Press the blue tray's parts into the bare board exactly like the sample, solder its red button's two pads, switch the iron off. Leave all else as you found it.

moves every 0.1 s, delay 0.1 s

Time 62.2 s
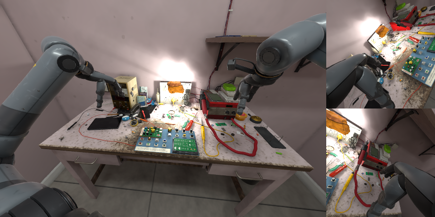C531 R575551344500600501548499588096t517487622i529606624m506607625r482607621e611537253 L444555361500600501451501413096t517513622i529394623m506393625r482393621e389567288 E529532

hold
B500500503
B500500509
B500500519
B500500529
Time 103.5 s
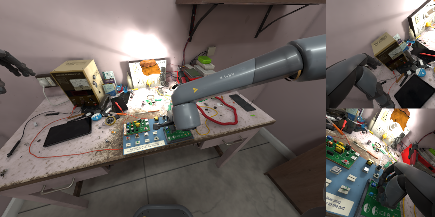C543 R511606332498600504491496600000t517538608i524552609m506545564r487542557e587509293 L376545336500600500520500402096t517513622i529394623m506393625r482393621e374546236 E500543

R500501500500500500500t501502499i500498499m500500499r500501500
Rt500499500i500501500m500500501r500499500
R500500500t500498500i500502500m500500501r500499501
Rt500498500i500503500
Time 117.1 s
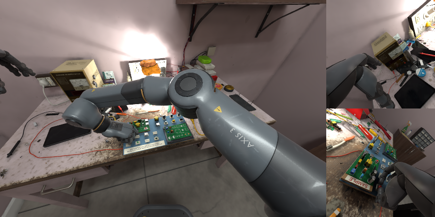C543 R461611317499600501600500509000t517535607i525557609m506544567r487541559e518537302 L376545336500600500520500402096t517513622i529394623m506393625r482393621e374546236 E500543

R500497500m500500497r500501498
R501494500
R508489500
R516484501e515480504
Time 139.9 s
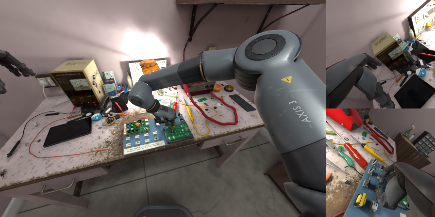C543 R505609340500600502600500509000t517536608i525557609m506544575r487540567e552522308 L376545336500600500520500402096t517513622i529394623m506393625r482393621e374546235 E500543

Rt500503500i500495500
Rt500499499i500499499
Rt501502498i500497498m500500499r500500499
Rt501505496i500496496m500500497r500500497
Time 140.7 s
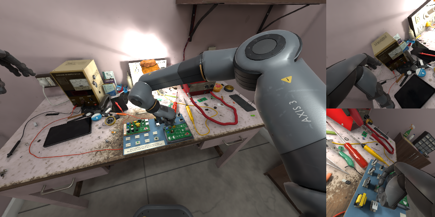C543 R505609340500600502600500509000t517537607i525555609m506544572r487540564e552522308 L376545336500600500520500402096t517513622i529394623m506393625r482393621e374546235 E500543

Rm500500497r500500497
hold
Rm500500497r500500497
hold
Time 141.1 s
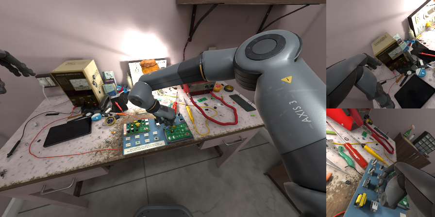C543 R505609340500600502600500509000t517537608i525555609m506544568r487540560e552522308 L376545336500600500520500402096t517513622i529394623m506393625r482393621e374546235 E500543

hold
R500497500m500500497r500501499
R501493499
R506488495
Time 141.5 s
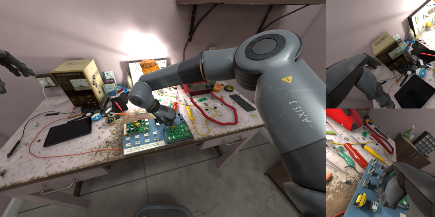C543 R505608340500600502600500509000t517537608i525555609m506544566r487540558e552521308 L376545336500600500520500402096t517513622i529394623m506393625r482393621e374546235 E500543

R514485490m500501499r500501499
R526483483
R535485478
R535495478501501500500e532485488
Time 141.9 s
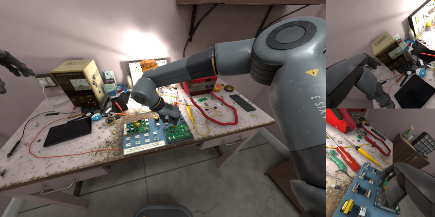C543 R511602336500600502600500509000t517537608i525555609m506544564r487542557e560516305 L376545336500600500520500402096t517513622i529394623m506393625r482393621e374546235 E500543

R530506481
R520509487
R510508493
R504504497
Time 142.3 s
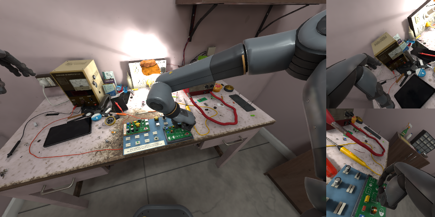C543 R524603328500600503600500508000t517537608i525555609m506545564r487542557e572512302 L376545336500600500520500402096t517513622i529394623m506393625r482393621e374546235 E500543

hold
hold
hold
R500501501500501501500
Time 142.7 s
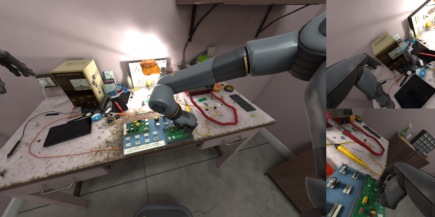C543 R525603327500600503600500508000t517537608i525555609m506545564r487542557e572512302 L376545336500600500520500402096t517513622i529394623m506393625r482393621e374546235 E500543

R500502501
R500503500
hold
R500501500
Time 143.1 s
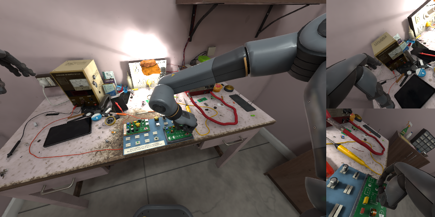C543 R525604328499600503600501507000t517537608i525555609m506545564r487542557e572513302 L376545336500600500520500402096t517513622i529394623m506393625r482393621e374546235 E500543

R500501500
R500502500
R501502500
hold
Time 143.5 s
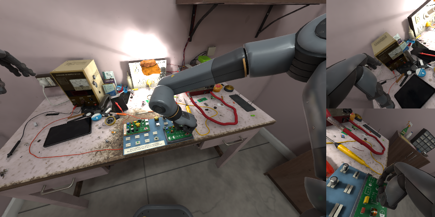C543 R525605328499600503600501507000t517537608i525555609m506545564r487542557e572513302 L376545336500600500520500402096t517513622i529394623m506393625r482393621e374546235 E500543

hold
R500502500
R500503500
R500504500
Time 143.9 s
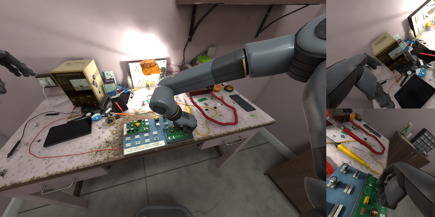C543 R525605328499600503600501507000t517537608i525555609m506545564r487542557e572513302 L376545336500600500520500402096t517513622i529394623m506393625r482393621e374546236 E500543

R500504500
hold
hold
R500502500t501503499i500497499
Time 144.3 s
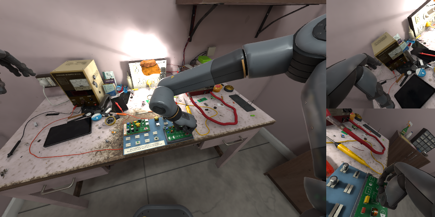C543 R525606328499600503600501507000t517537607i525555609m506545564r487542557e572514302 L376545336500600500520500402096t517513622i529394623m506393625r482393621e374546236 E500543

R500500500t500500501i500499500
Rt500499500i500501500
Rt500498500i500502500
Rt500497500i500503500
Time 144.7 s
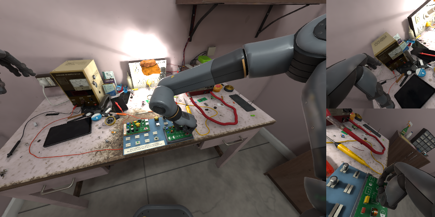C543 R525605327499600503600501507000t517537608i525555609m506545564r487542557e572513302 L376545336500600500520500402096t517513622i529394623m506393625r482393621e374546235 E500543

Rt500496500i500505500m500500502r500500502
R500498500m500499506r500499505
R500497501m500500506r500498506
R500496506m500500506r500498506
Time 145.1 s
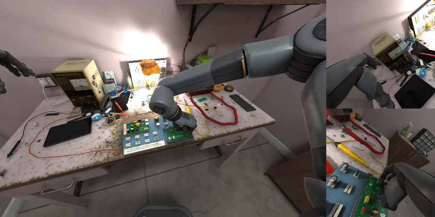C543 R525605327499600503600501507003t517533608i525559609m506544566r487542559e572513302 L376545336500600500520500402096t517513622i529394623m506393625r482393621e374546235 E500543

R501495513t500498500i500502500m500500506r500499505
R501496523499499500500i500502500
R501499530
R500503529499499499500m500500501r500501501
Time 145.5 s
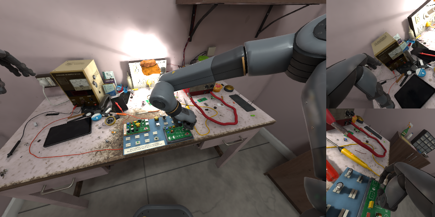C543 R525603334499600502600501508005t517531608i525561609m506544574r487540565e572514303 L376545336500600500520500402096t517513622i529394623m506393625r482393621e374546236 E500543

R500505526
R501506518
R501505510
R501503504
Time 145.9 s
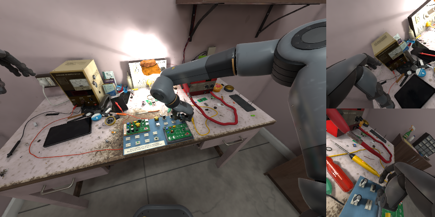C543 R525606345500600501600500508006t517530608i525562609m506544574r487541566e569518305 L376545335500600500520500402096t517513622i529394623m506393625r482393621e374546235 E500543

R500501501
hold
hold
R500504500
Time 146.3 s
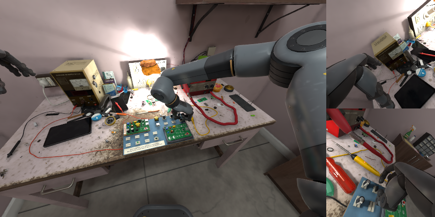C543 R525606346500600501600500509006t517530608i525562609m506544574r487541566e569518305 L376545336500600500520500402096t517513622i529394623m506393625r482393621e374546235 E500543

R500508500
R500507500
R500504500
hold
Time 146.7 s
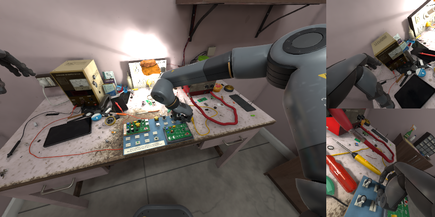C543 R525609346500600501600500509006t517530608i525562609m506544574r487541566e568519306 L376545336500600500520500402096t517513622i529394623m506393625r482393621e374546235 E500543

hold
Rt501503500i500497500
Rt500505500i499495500
hold
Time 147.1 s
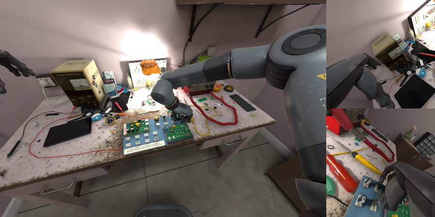C543 R525609346500600501600500509004t517532608i525561609m506544574r487541566e568520306 L376545336500600500520500402096t517513622i529394623m506393625r482393621e374546235 E500543

Rt500503500i500495500
Rt501499499i500499499
Rt501502498i500497497m500500499r500500499
Rt501504498i500496497m500500497r500500497
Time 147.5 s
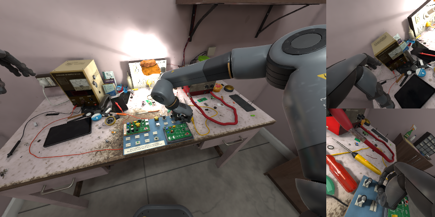C543 R525609346500600501600500509001t517534608i525558610m506544574r487541566e568519306 L376545336500600500520500402096t517513622i529394623m506393625r482393621e374546236 E500543

Rt501505498
Rt501506498i500494498m500500497r500500497
Rm500500497r500500497
Rm500500497
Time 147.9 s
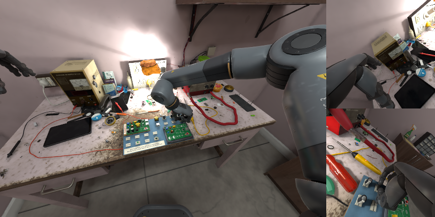C543 R525609346500600501600500509001t517533607i525558609m506544571r487541563e568519306 L376545336500600500520500402096t517513622i529394623m506393625r482393621e374546235 E500543

Rm500500497r500500497
hold
Rm500500497r500500497
hold
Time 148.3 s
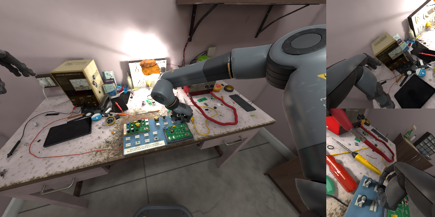C543 R525609346500600501600500509001t517533608i525557609m506544568r487541560e568519306 L376545336500600500520500402096t517513622i529394623m506393625r482393621e374546235 E500543

hold
R500497500m500501498r500501498
R500494499
R498490494
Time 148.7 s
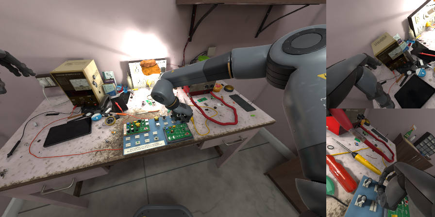C543 R525608346500600501600500509001t517533608i525557609m506544565r487541558e568519306 L376545336500600500520500402096t517513622i529394623m506393625r482393621e374546235 E500543

R497488487e500489495
R495486478
R493486469m500500499r500501500
R492491464
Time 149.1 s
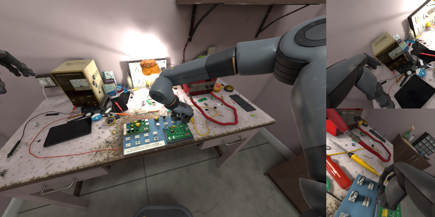C543 R524603340500600501600500509002t517533608i525557609m506545564r487542557e569515304 L376545336500600500520500402096t517513622i529394623m506393625r482393621e374546235 E500543

R491498463500499500500
R492503467
R494506473
R496506483
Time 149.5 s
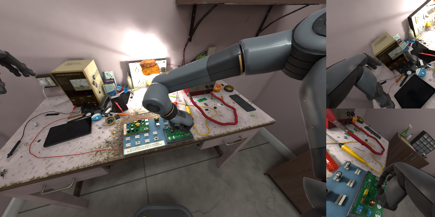C543 R520602323500600502600500510002t517533608i525557609m506545563r486543557e569512302 L376545336500600500520500402096t517513622i529394623m506393625r482393621e374546235 E500543

R498505491
hold
R500501499
hold
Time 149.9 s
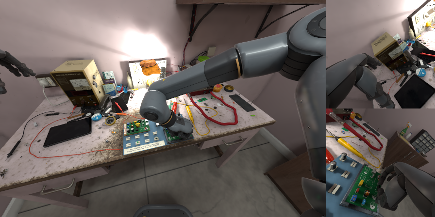C543 R519604319500600502600500510002t517533608i525557609m506545563r486543557e568513303 L376545336500600500520500402096t517513622i529394623m506393625r482393621e374546235 E500543

hold
R500501499
R500502499501501500500
R500502499
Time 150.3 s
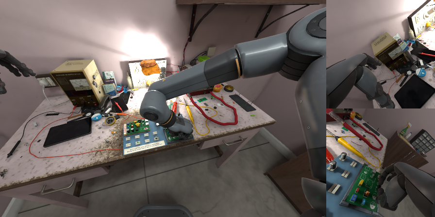C543 R519604319500600502600500509002t517533608i525557609m506545563r486543557e568513303 L376545336500600500520500402096t517513622i529394623m506393625r482393621e374546235 E500543

R500502500
hold
R500502500
R500502500
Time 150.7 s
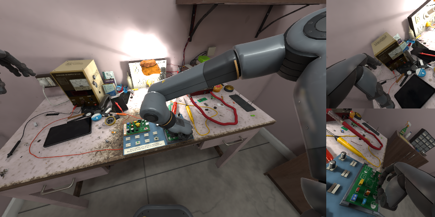C543 R519605319500600502600500509002t517533608i525557609m506545563r486543557e567513303 L376545336500600500520500402096t517513622i529394623m506393625r482393621e374546235 E500543

R500502500
hold
hold
hold
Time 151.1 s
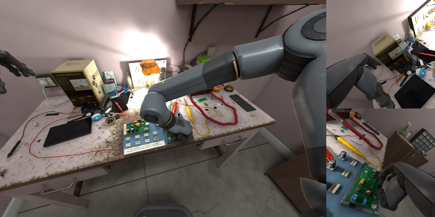C543 R519606319500600502600500509002t517533608i525557609m506545563r486543557e567514303 L376545336500600500520500402096t517513622i529394623m506393625r482393621e374546235 E500543

hold
R500501500
R500502500
R500503500
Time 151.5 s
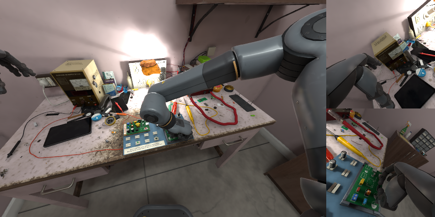C543 R519606319500600502600500509002t517533608i525557609m506545563r486543557e567514303 L376545336500600500520500402096t517513622i529394623m506393625r482393621e374546235 E500543

R500504500
hold
hold
R500502500t501503499i500497499
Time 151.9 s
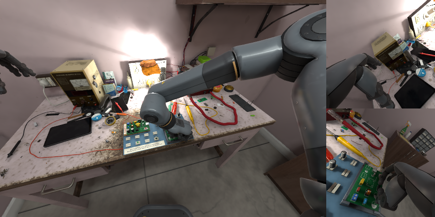C543 R519606319500600503600500509002t517533607i525557609m506545563r486543557e567514304 L376545336500600500520500402096t517513622i529394623m506393625r482393621e374546236 E500543

R500500500500500500500t500500501i500499500
Rt500499500i500501500
Rt500498500i500502500
R500500500t500497500i500503500
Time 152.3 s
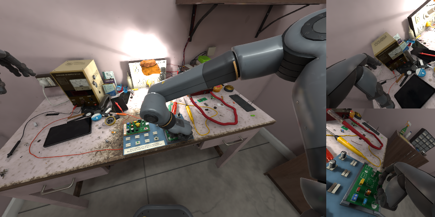C543 R519606319500600503600500509002t517533608i525558609m506545563r486543557e567514303 L376545336500600500520500402096t517513622i529394623m506393625r482393621e374546235 E500543

Ri500504500m500499503r500499502
R500498500m500499507r500499505
R499497501m500498507r500499505e498496498
R495495504i500501500m500500507r500499506
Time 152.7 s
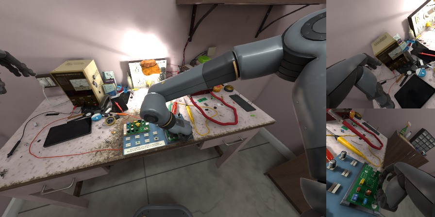C543 R519606319500600503600500509006t517530608i525561609m506544566r487542559e567513303 L376545336500600500520500402096t517513622i529394623m506393625r482393621e374546235 E500543

R488493509m500500505r500499505
R479493516r500499504
R472495522
R468498525499500500500m500500501r500500501
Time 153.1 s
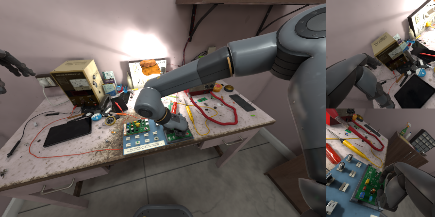C543 R514603323500600503600500509007t517530608i525562609m506543574r487540565e562513304 L376545336500600500520500402096t517513622i529394623m506393625r482393621e374546236 E500543

R468501524r500500501
R472507522
R477511519
R484510513
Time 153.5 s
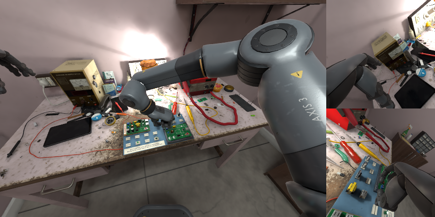C543 R499604334500600501600500508007t517530608i525562609m506543575r487540567e547521307 L376545336500600500520500402096t517513622i529394623m506393625r482393621e374546235 E500543

R491508508
R496505503
hold
hold
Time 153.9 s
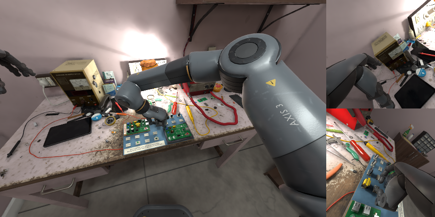C543 R495607337500600502600500509007t517530608i525562609m506543575r487540567e544523308 L376545336500600500520500402096t517513622i529394623m506393625r482393621e374546235 E500543

R501499500
R501500500
R500504500
R500507500
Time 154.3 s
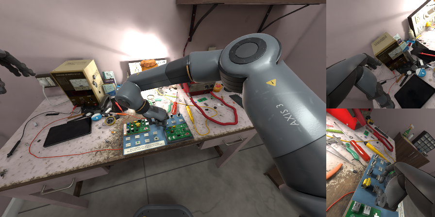C543 R495607337500600502600500509007t517530608i525562609m506543575r487540567e544523308 L376545336500600500520500402096t517513622i529394623m506393625r482393621e374546235 E500543

R500506500
R500504500
hold
hold
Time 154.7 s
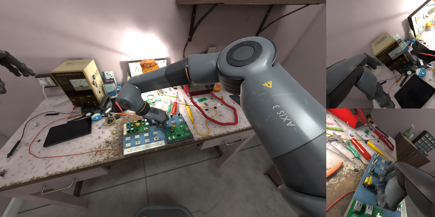C543 R495610337500600502600500509007t517530608i525562609m506543575r487540567e544524308 L376545336500600500520500402096t517513622i529394623m506393625r482393621e374546235 E500543

Rt501503500i500497500
Rt500505500i499495500
hold
Rt500503500i500495500
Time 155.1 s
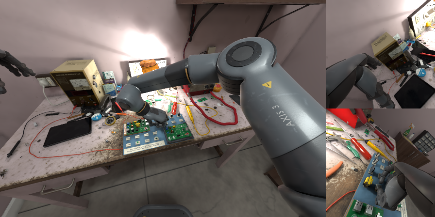C543 R495610337500600502600500509003t517532608i525560609m506543575r487540567e544524308 L376545336500600500520500402096t517513622i529394623m506393625r482393621e374546235 E500543

Rt500498500i500499500
Rt501500498i500497498r500500499
Rt501503498i500496497m500500497r500500497
Rt501507497i500493496
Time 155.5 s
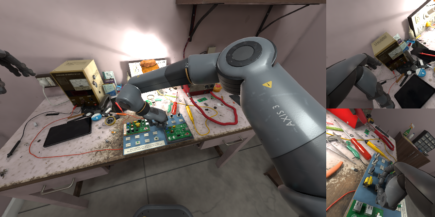C543 R495610337500600502600500509001t517533607i525557609m506543575r487540566e544524308 L376545336500600500520500402096t517513622i529394623m506393625r482393621e374546235 E500543

Ri500494497m500500497r500500497
Rm500500497r500500497
Rm500500497r500500497
Rm500500497r500500497
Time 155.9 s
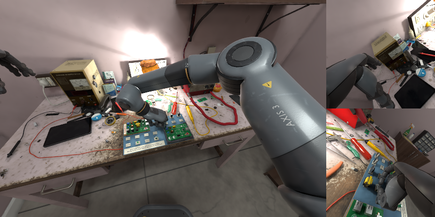C543 R495610337500600502600500509001t517533607i525557609m506544570r487540562e544524308 L376545336500600500520500402096t517513622i529394623m506393625r482393621e374546235 E500543

Rm500500497r500500497
hold
Rm500500497r500501498
hold
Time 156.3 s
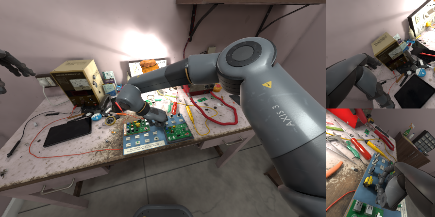C543 R495610337500600502600500509001t517533607i525557609m506544567r487540559e544524308 L376545336500600500520500402096t517513622i529394623m506393625r482393621e374546235 E500543

hold
R501497500m500501498r500501499
R502493500
R507489499
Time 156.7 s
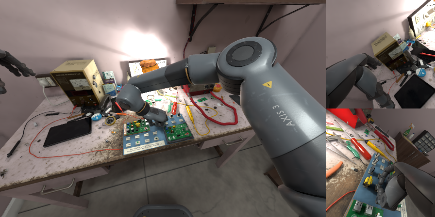C543 R495609337500600502600500509001t517533607i525557609m506544565r487541558e544524308 L376545336500600500520500402096t517513622i529394623m506393625r482393621e374546235 E500543

R516486498
R529485497
R540487496e536481493
R547492495499501501500e540483491
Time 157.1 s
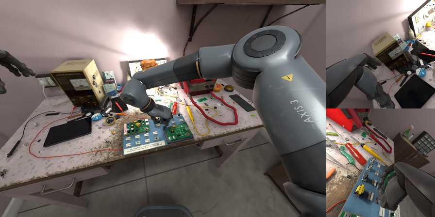C543 R505603337500600502600500509002t517533607i525557609m506545564r487542557e556517306 L376545336500600500520500402096t517513622i529394623m506393625r482393621e374546235 E500543

R548498495
R542503496500501500500
R534507497
R522507498
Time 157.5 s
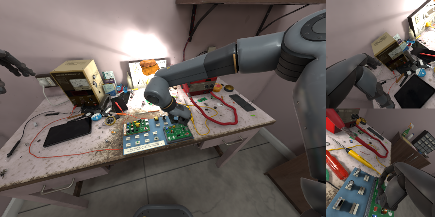C543 R524602335498600502600501508002t517533607i525557609m506545564r487542557e572513302 L376545336500600500520500402096t517513622i529394623m506393625r482393621e374546236 E500543

R511505499
R504502500
R501501500
hold
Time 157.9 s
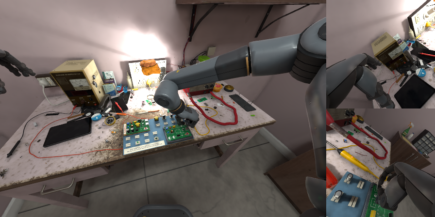C543 R529604335499600502600501507002t517533607i525557609m506545564r487542557e574514302 L376545336500600500520500402096t517513622i529394623m506393625r482393621e374546235 E500543

hold
R500501499500501501500
R500502499
R500503500499500501500
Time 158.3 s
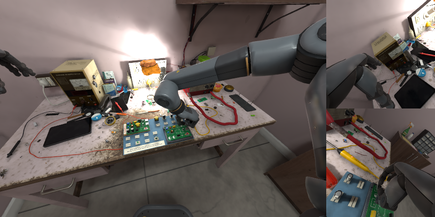C543 R529605334498600502600502507002t517533607i525557609m506545564r487542557e574514302 L376545336500600500520500402096t517513622i529394623m506393625r482393621e374546235 E500543

hold
R500502500
hold
R500502500
